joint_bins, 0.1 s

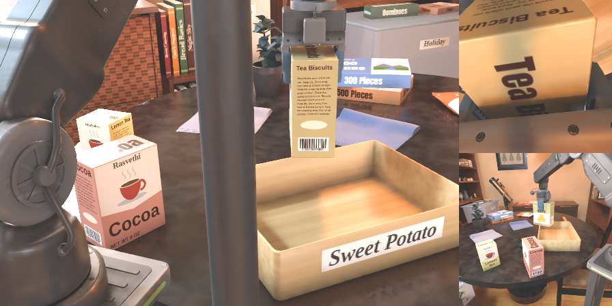R joints 8 40 71 0 68 -27, 524 -123 1000, 0 0 -100, 32 -95 0, 69. Camera -286 -339 1224, 83 38 -40, 40 -92 -5

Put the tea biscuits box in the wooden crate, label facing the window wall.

134 129 127 128 128 150 170
